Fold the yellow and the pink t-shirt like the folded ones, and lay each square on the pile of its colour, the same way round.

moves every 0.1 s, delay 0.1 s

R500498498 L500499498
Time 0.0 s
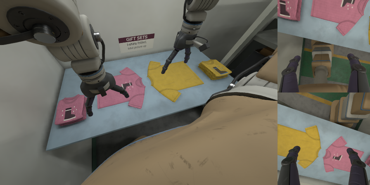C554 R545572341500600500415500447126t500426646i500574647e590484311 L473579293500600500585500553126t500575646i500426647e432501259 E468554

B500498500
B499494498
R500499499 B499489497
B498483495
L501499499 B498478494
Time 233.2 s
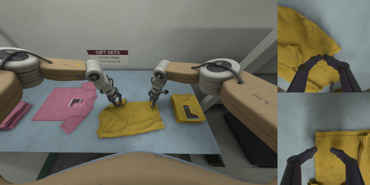C552 R524646339491600500506500400035t500474646i500525646e563551304 L469639335520598509524486596000t500506647i500490648e415542304 E500552

R501505498
R501507498
R501510498
R501509498
R500505498
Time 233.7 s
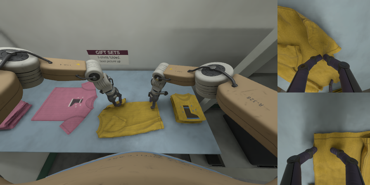C552 R524651339491600499506500400035t500474646i500525646e560554303 L469639335520598509524486596000t500506647i500490648e415542304 E500552

hold
R501500498i500499500
Rt500504499i500494499
Rt500508498i500488497
R501500496t500516495i500477492
R502499495t500523491i500468485
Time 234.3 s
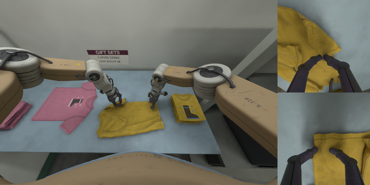C552 R524651340491600499507500400026t500478645i500520645e560554302 L469639335520598509524486596000t500506647i500490648e415542304 E500552

R502499494t500521491i500473486
R501498495t500516493i500479489
R501498495t500516493
R501498495t500517492i500477488
hold
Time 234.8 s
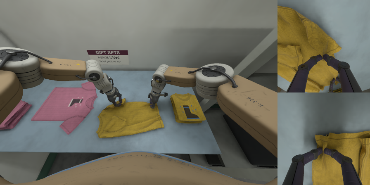C552 R524652338491600499507500400000t500490642i500506641e562554303 L469639335520598509524486596000t500506647i500490648e415542304 E500552

R501499496t500518492i500476487
R501499496t500518491i500476486
Rt500519491i500475486
R501499497t500519490
Rt500520490i500474485
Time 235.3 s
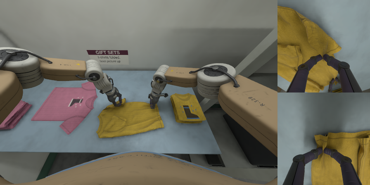C552 R524652337491600499506500400000t500490644i500506643e563554303 L469639335520598509524486596000t500506647i500490648e415542304 E500552

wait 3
Rt500521489i500473484
hold
hold
R501495497503500500500 L496490498501504501500
R501490496506500500500 L492482497501508501500
R501488497507500500500 L491479496500509501500
R501488497507500501500 L491481495500509501500
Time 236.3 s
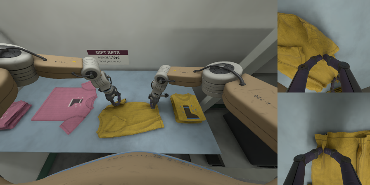C552 R524649336491600505506505400000t500490644i500506643e567553303 L467634335520598508531486594000t500506647i500490648e413539303 E500552

R501489497507500501500 L492484494500509501500
R501490497507500501500 L492486494500509501500e496487498
R500492497507500501500 L493489492500509501500
R500493497507500500500 L494492491501510501500
R501495495507500500500 L495495488502509501500
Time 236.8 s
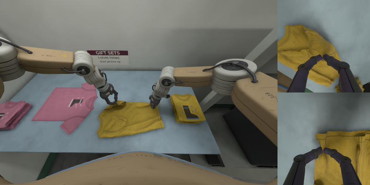C552 R524646336490598518506518402000t500490644i500506643e575551304 L462628332519598505547486587000t500506647i500490648e409533302 E500552

R501495495508500501500 L495496484503509500500
R501496493508500501500 L495497479503509500500
R501497491508500500500 L496497476503509499500
R501497490508500500500 L497498475503509499500
R501498490508500501500 L497499475503509500500
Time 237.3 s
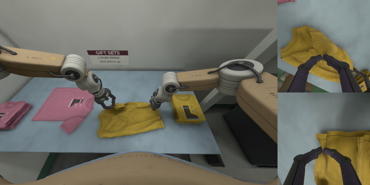C552 R525644333489594533506534406000t500490644i500506643e579551304 L460627321521597508562481576000t500506647i500490648e401531299 E500552

R501499491507500501500 L498501476503508500500
R501500492507500500500 L500504477502507500500
R501501492507500500500 L500508478502506500500
R501502492507500501500 L499511479502506500500e499507500
R501502492507500501500 L499513480502506500500
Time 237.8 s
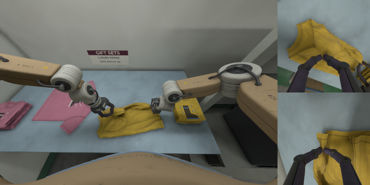C552 R525644330489589544506545411000t500490644i500506643e580553303 L459630311522597509570477567000t500506647i500490648e398533297 E500552

R501502492507500500500 L500513482502506500500
R500502493507500500500 L501513484502504500500
R500502493506500501500 L501513485
R501503493506500501500 L500513487501501501500
R502504494506500500500 L500514488501501501500
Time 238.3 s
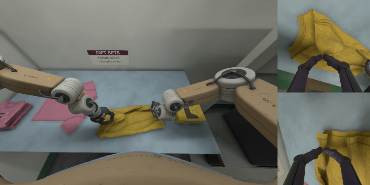C552 R525646327488583554505555417000t500490644i500506643e580557302 L459637302523597510575476561000t500506647i500490648e397538297 E500552

R501504494505500500500 L501514490502502501500
R500503494505500500500 L501514492
R500501496 L500508495
L500502498
hold
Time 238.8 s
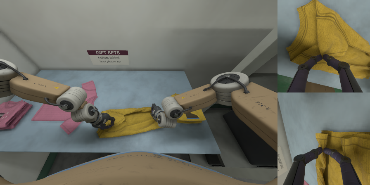C552 R525648325488579560505561421000t500490644i500506643e579561301 L459644299522597512577476559000t500506647i500490648e399545298 E500552

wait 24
Ri500472483
hold
hold
hold
Rt500522488
hold
hold
hold
hold
hold
hold
hold
hold
hold
hold
hold
hold
hold
hold
hold
hold
hold
hold
hold
hold
hold
R501499496499500500500 L501500496
R501499494497500500500 L501502493
R501500493495500500500 L500502491
R501500493495500500500 L500502492
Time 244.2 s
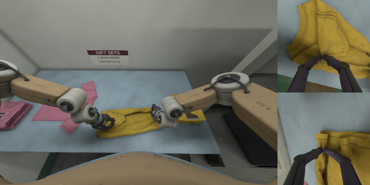C552 R525648324488581558505559419000t500490644i500506643e580561301 L459645297522597512577476559000t500506647i500490648e399546298 E500552

R501499495 L501501495
hold
hold
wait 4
R500498499494500500500t500518490i500475485 L500498499499500502500t500475484i500537476
R500497500488500499500t500505496i500492495 L500498499498500503500t500493493i500517489
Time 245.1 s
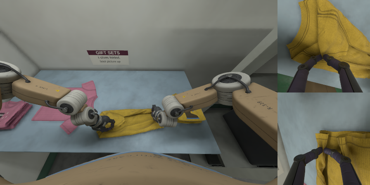C552 R525648322488583555505556417000t500490644i500506643e580561301 L459646296522597512577476559000t500506647i500490648e399547297 E500552

R501497501485500499500t500489501i500512502 L501498499498500504500t500513498i500493497
R501497501485500499500t500484502i500520503 L501498499498500503500t500520499i500483499
R500497501485500499500t500483503i500522504 L501498499498500503500t500521501i500479501
R500496501485500499500t500492501i500512502 L500498498498500503500t500511501i500487501
R500496500485500499500 L500498498498500504500t500502500i500496500
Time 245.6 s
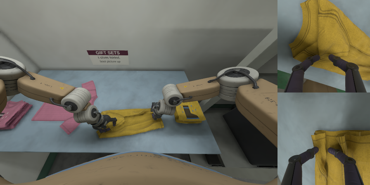C552 R525648322489595530506531405035t500474646i500525646e581555303 L459645296516598508578483560035t500527646i500475646e404545300 E500552

R501497501485500499500 L501498499497500504500
R501497501485500499500 L501498499497500503500
R501497501485500499500 L500498499498500503500
R500498500485500499500 L500498499498500503500
R500498500487500499500 L501498498498500503500
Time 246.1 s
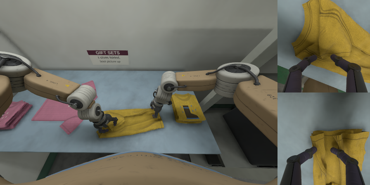C552 R526647322491599505507506400037t500473646i500526647e577553304 L458645295510599504579489561036t500527646i500474646e408544302 E500552

R500498500492500500500
R500498499497500500500 L500498499499500501500
hold
hold
R502494507494500500500 L501492499500501500500
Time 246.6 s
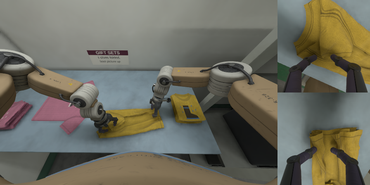C552 R525647322492599492507493400037t500473646i500526647e573553304 L458645295508600501579493561036t500527646i500474646e410543302 E500552

R502489514488500500500 L500486499500502500500e499487501
R501491513486501500500 L499484500501502500500
R501496508487501500500e442504490 L499484500500502500500
R499498507 L499484500500503500500
R499500506499500500500 L499486500500503500500
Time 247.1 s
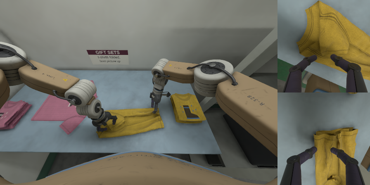C552 R526644327492596473506473404037t500473646i500526647e555551302 L458638295508600501580493559036t500527646i500474646e410537302 E500552

R501504499 L500487500500502500500
R502502495e504500501 L500488500500502501500
R503500490e515495506 L500489501500503501500
R504498487e521494507 L500490502500504501500
R503498484e523496506 L499491503500505501500
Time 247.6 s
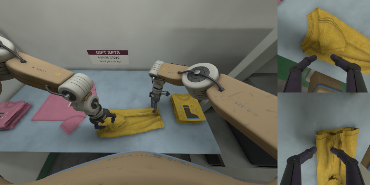C552 R526646327492596472506472404037t500473646i500526647e552552301 L458632296507600501583493555036t500527646i500474646e409532302 E500552

R503498482 L498491503500505501500
R503498482 L498491503500505501500
R503497483 L499491504500505502500
R503498482 L499492505500505502500
R504498481 L498492506500505501500
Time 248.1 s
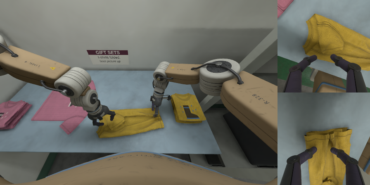C552 R527645320492596472506473404037t500473646i500526647e565551304 L456628298506600500588495547036t500527646i500474646e408528301 E500552

R504498480 L497492507500505501500
R504498479 L497493508500505501500
R504498481 L497494508500505501500
R503498484 L497494509500505501500
R503495488 L497494510501505502500
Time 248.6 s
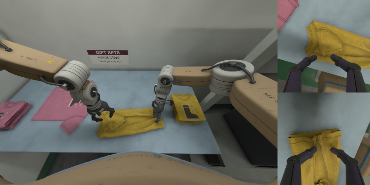C552 R528645310492596473506473404037t500473646i500526647e574552304 L455625303504600500592497539036t500527646i500474646e408525301 E500552

R504492491 L497494510501505502500
R504487493 L497495510500505501500
R503482494e505484502 L496496511500505501500
R503478495e505480502 L496497511500505501500
R503475496e505482502 L496498511500504501500
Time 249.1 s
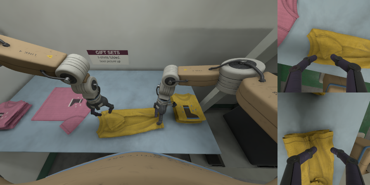C552 R530640306492596473506473404037t500473646i500526647e579548304 L452623309501600500595499530036t500527646i500474646e408523300 E500552

R502482497 L498498507501503501500
R501492499 L499498502
hold
L500499499
hold
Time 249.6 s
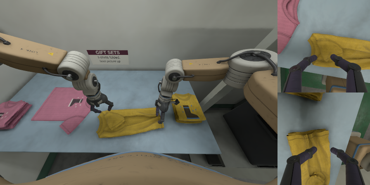C552 R531633306492596472506473404037t500473646i500526647e581543305 L451622312500600500597500525036t500527646i500474646e408522300 E500552

hold
B499502499
B497512497
B494527494
R497498498500500500500 B491539491
